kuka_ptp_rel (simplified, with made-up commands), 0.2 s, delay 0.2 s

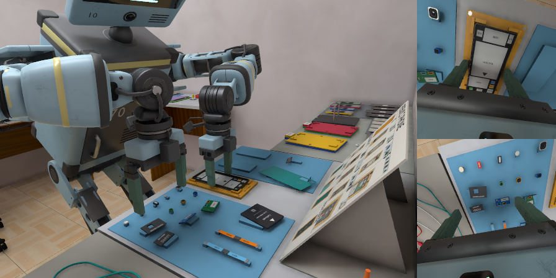R joints 128 49 -96 111 92 -87 62, 490 -225 835, 0 0 -100, -1 100 0, 110. L joints 128 12 -106 95 -87 75 -98, 480 1 777, 0 1 -100, 0 100 1, 73. Torso joints 310. Base. Camera 855 -558 1098, -56 77 -31, 82 58 -5

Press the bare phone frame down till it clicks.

L: PTP_REL {A1 0.06, A2 0.09, A3 0.01, A4 0.72, A5 -0.15, A6 -0.03, A7 0.66}
L: GRIP(16.0)
